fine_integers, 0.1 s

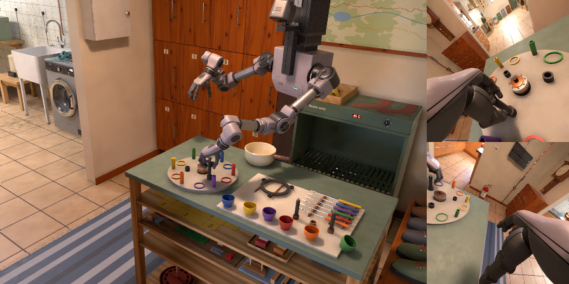R 459 -312 292, 0 0 -100, 100 0 0, 96, tips 15 -12 123, 26 105 124, 5 106 125, -16 106 122, -40 102 103. L 685 111 95, -1 -2 -100, -64 76 -1, 26, tips 15 -26 124, 22 -67 126, 5 -67 125, -11 -40 65, -27 -38 58. Base. Camera 1601 1411 931, -53 -74 -41, -82 57 3
45947,-31248,29205,-22211,-22215,7,9600,1501,-1205,12306,2592,10542,12444,500,10633,12532,-1610,10618,12174,-3972,10202,10319,68524,11128,9453,10742,-29385,318,2561,1500,-2625,12412,2224,-6684,12553,500,-6687,12509,-1135,-4029,6459,-2707,-3762,5811,0,0,0

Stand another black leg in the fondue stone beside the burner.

45948,-31248,29207,-22211,-22215,6,9600,1499,-1202,12307,2592,10540,12445,500,10631,12533,-1610,10616,12175,-3972,10200,10319,68524,11128,10553,10743,-29387,318,2507,1500,-2725,12412,2267,-6688,12553,500,-6696,12506,-1143,-4054,6586,-2736,-3756,5852,4,-6,1
